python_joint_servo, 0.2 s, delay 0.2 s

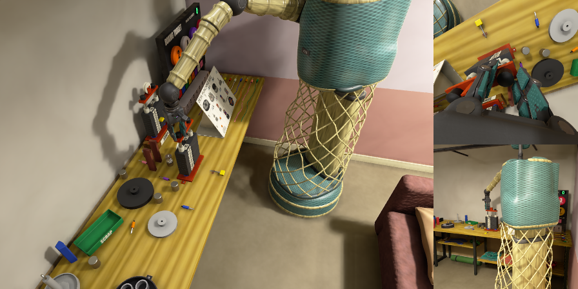R joints 113 -12 12 59 -7 -54 104, 937 33 312, 0 0 -100, 99 11 0, 40. Torso joints 835. Base. Camera 1154 1057 1194, -27 -67 -69, -90 43 -7
arm.servo_j([1.969, -0.212, 0.205, 1.023, -0.129, -0.943, 1.808])
arm.gripper.move(0.040)
torso.move(0.835)
base.move(0.000, 0.000, 0.000)

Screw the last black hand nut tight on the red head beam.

arm.servo_j([1.940, -0.125, 0.372, 1.019, -0.367, -0.971, 1.041])
